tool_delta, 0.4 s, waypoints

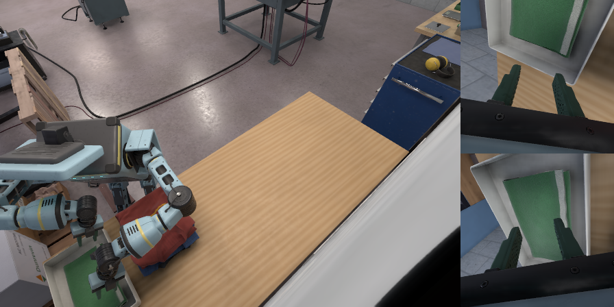R -657 1029 314, -32 88 -35, 71 47 53, 46. L -505 1024 120, -29 88 -39, 72 46 52, 46. Base. Camera 1207, -2 80 60, 100 3 0

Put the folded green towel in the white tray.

R474452430472501500500 L473443423472495502500 B500500500
